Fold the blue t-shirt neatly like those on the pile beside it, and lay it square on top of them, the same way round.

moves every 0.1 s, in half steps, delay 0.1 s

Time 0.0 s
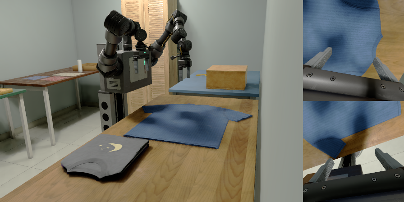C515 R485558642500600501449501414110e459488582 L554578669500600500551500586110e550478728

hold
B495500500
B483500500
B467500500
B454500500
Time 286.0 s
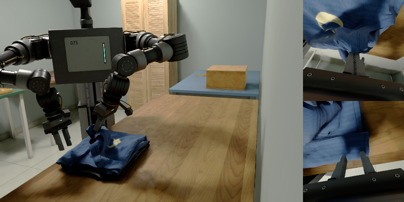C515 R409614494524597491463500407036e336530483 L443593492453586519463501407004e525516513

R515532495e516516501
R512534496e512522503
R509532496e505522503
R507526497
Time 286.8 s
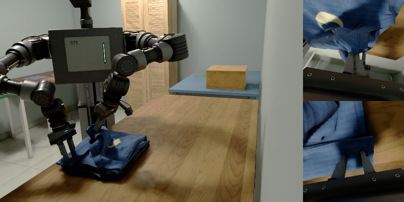C515 R412624492524597490463500407036e340538484 L443593492453586519463501407004e525516513

R509500496498500499500
R513500494
R516500494
R516500494
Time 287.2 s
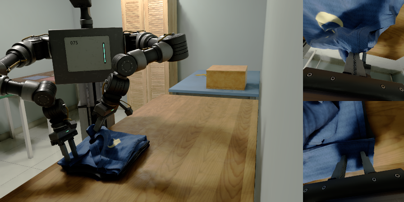C515 R414624491524597490463499407036e341538484 L443593492453586519463501407004e525516513

R516500494
R514500492
R514500492
R516500494499500497500
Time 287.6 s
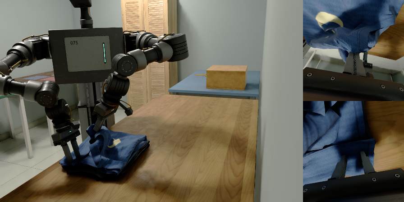C515 R417624490524597490463499407036e344538484 L443593492453586519463501407004e525516513

R517500492
R516500494
R512500496
R507500497
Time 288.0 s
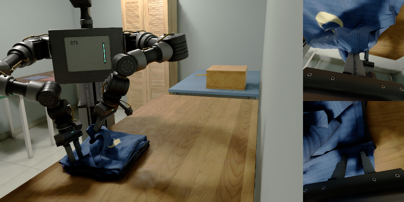C515 R421624488525596490463499407036e346538483 L443593492453586519463501407004e525516513

R504500498
hold
hold
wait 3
R499494502
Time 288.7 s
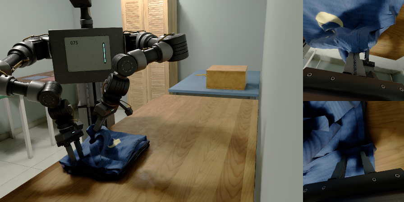C515 R421624488525596489463499407036e347538483 L443593492453586519463501407004e525516513

R499486502
R497474501
R493466503
R487458506
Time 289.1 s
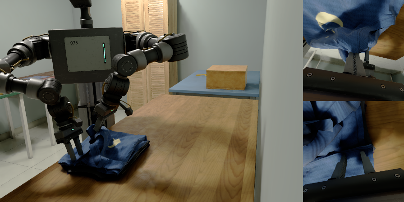C515 R421621488525596489463499407036e347536483 L443593492453586519463501407004e525516513

R481454507
R471454508
R464460508500500500507
R461466509e462466500
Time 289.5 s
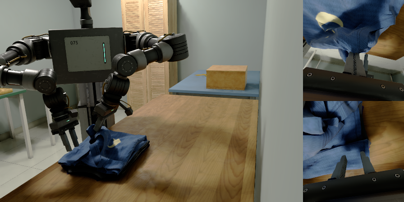C515 R416611490525596489463499407036e343530482 L443593492453586519463501407004e525516513

R461470509500500500520
R459472509
R456476513502500501513
R454476513
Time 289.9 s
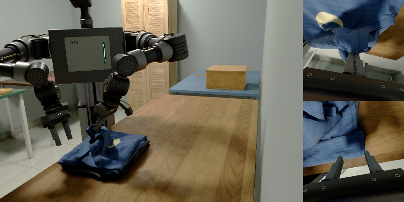C515 R408605492526596489463499407063e335524483 L443593492453586519463501407004e525516513

R454478513501500503514
R451482514
R449484513502500501513
R451488514
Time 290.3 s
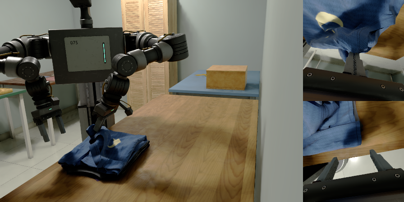C515 R398601495524596489463499407091e326520485 L443593492453586519463501407004e525516513

R456494513500500500513
R469498509
R481498504
R491498504
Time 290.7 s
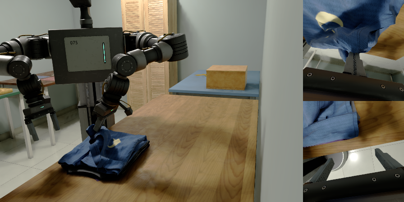C515 R389599497525596489463499407110e317519488 L443593492453586519463501407004e525516513

hold
R500500500
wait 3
L497502501
L493504500499500497500
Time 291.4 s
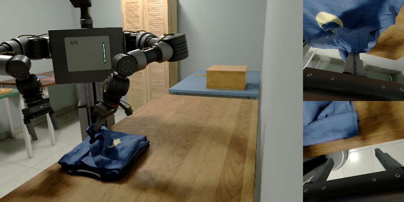C515 R389599497524596490463499407110e315519489 L443593492453586519463501407004e525516513

L488506500
L485506498499500497500
L482508498498500496500
L478512498498500496500
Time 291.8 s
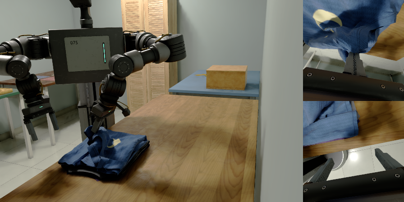C515 R389599497524596490463499407110e315519489 L440594492455587519463501407004e522516511

L475514498499500494500
L475514498499500494500
L475514498497500493500
L475516498
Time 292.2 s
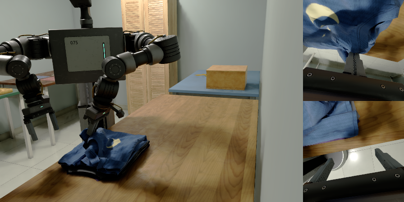C515 R389599497524596490463499407110e315519489 L435597491458589518463501407004e516517509

L475516498498498496500
L477514499499498494500
L477514499497500493500
L474516500497500493500
